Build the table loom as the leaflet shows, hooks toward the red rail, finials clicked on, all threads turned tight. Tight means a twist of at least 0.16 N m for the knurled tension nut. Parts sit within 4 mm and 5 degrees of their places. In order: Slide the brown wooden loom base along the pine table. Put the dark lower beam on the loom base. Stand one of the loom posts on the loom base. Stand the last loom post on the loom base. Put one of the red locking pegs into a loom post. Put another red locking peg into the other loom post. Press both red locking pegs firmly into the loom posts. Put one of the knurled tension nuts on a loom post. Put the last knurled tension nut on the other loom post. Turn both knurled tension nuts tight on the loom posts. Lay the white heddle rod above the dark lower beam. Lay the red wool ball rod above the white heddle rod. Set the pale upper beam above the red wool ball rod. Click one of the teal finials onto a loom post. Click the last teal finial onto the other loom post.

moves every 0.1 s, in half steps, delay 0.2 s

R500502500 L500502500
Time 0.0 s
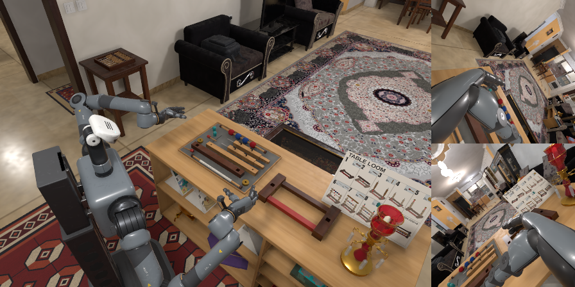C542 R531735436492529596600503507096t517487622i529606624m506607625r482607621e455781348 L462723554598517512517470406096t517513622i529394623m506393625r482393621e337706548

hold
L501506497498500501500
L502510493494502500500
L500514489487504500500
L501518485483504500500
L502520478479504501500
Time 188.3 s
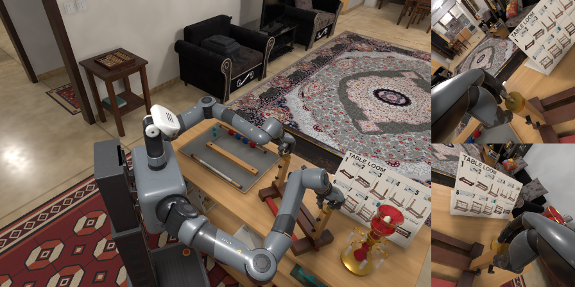C542 R616734417500600499599500514022t518527623i525562623m506570625r487540565e538715345 L588735493500600501415500447023t517473624i525434624m506434625r487460567e495701536

Rt499502500i500503501m500496499r500500499
Rt500499500m500499500r500500501 Li500501500
Rt500499500i500502500m500501500r500500502
Rt500498500i500503500m500502500
Rt499498500i500504500m500502500
Rt499496500i500505500m500504500
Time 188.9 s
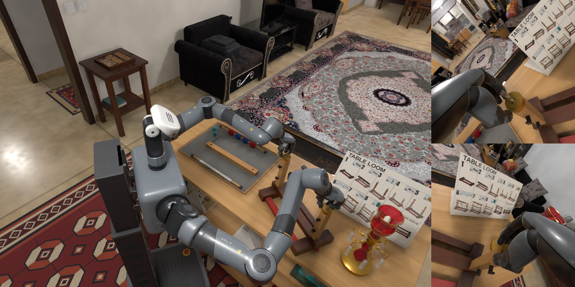C542 R616734417500600499599500514023t519527623i525561623m506572625r487540564e537715345 L588735493500600501415500447023t516473624i525434625m506434625r487460567e495701536

Rt499489500i501512501m500507499r500500501 Lt501499500
Ri501512501m500505499
Rt499493501i501510501m500502500r500500501
Rr500500501
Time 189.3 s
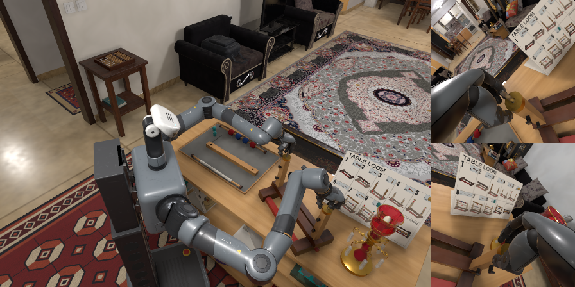C542 R616734417500600499599500514037t518520623i526570624m506577625r487540565e537715345 L588735493500600501415500447023t517473624i525434625m506434625r487460567e495701536

hold
Ri500501500
hold
hold
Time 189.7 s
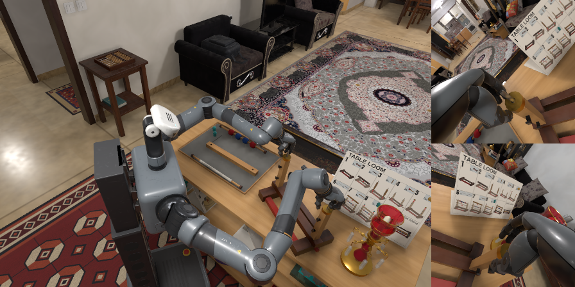C542 R616734417500600499599500514045t517515624i526577624m506578625r487540566e537715345 L588735493500600501415500447023t517473624i525434625m506434625r487460567e495701536

R501502497500496500500
R502500495500488500500
R504500492500484500500
R505500492500484500500 Li500501500
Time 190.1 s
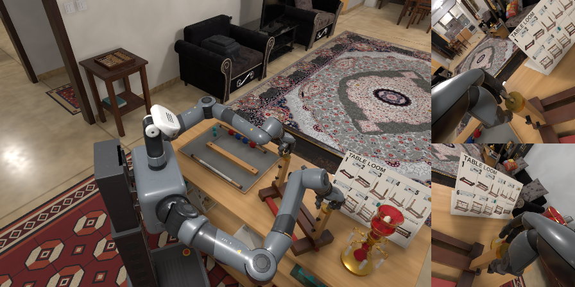C542 R616734417500600499599500516046t517516624i526577624m506578625r487540566e537715344 L588735493500600501415500447023t517473624i525434625m506434625r487460567e495701536

R505502492500484500500
R504500494500484500500 Li500501500
R502500495500488500500
hold
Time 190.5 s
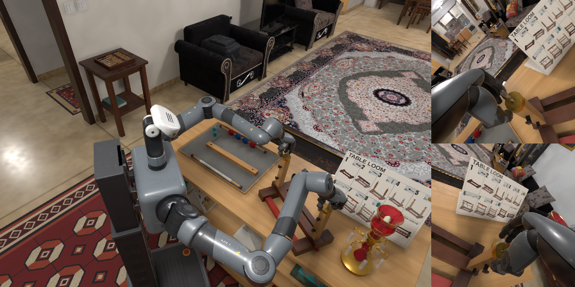C542 R617734415500600499596501529046t517515624i526577624m506578625r487540566e536715343 L588735493500600501415500447023t517473624i525434625m506434625r487460567e495701536

hold
Rt500502500i500499500m500498500
Rt500507500i499494500m500493500
Rt500511500i499489500m500489500
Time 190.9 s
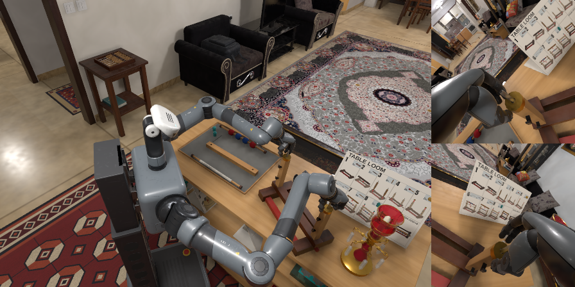C542 R618734415500600499595501532045t517516624i526577624m506578625r487540566e536715343 L588735493500600501415500447023t517473624i525433625m506434625r487460567e495701536

Rt500506499i500498500m500497499
Rt501514497i500496499m500495498r500500498
Rt502524493i499492498m500491496r500500497 Li500500499
Rt502526492i499488497m500487495
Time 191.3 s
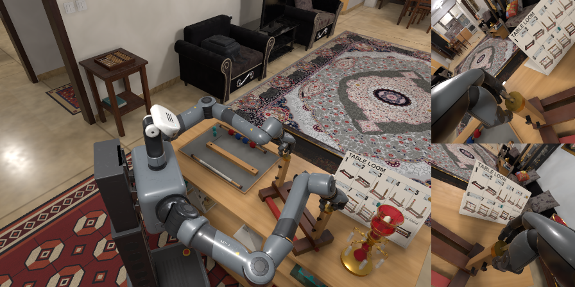C542 R617734414500600499595501532034t517522624i526572624m506573625r487540566e536715342 L588735493500600501415500447023t517473624i525433625m506434625r487460567e495701536

Rt502526492i499487497m500485495r500500497
Rt501518496i499491498m500488497r500500497
Li500501500
Rr500500497
Rt502519495
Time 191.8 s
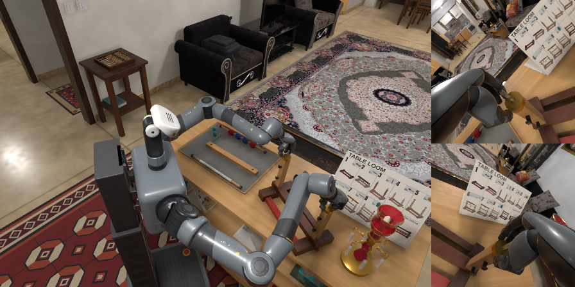C542 R618734414500600499595501532031t517524623i526571624m506572625r487540562e536715342 L588735493500600501415500447023t517473624i525433624m506434625r487460567e495701536

hold
Rr500501498 Lt500500499i500501501
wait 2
R500502500500508500500r500501499
R500502500500522500500 Lt500500501
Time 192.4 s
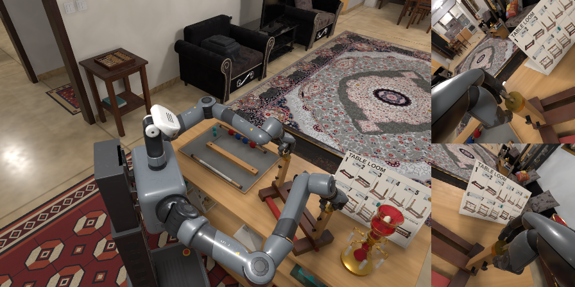C542 R618734414500600499595501532031t517523623i526570624m506572625r487541558e536715342 L588735493500600501415500447023t517473623i525433625m506434625r487460567e495701536

R500502500500530500500i499491498r500501499 Li500501499
R500502500500532500500t504523494i499490498m500487496r500501499
R500502500500524500500t507526493i499489498m500485495
Rt509528491i499489497m500484494
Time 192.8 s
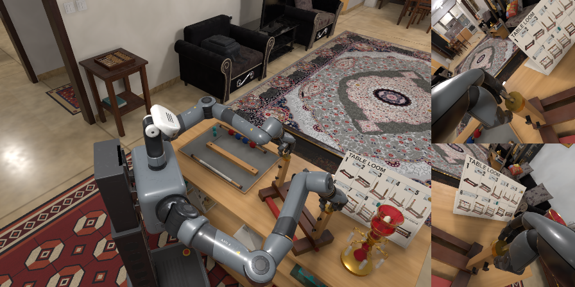C542 R618734415500600499599501516031t513523623i526570624m506572625r487542557e537715344 L588735493500600501415500447023t517473624i525433625m506434625r487460567e495701536

hold
Rt511528491
Lt501499500
hold
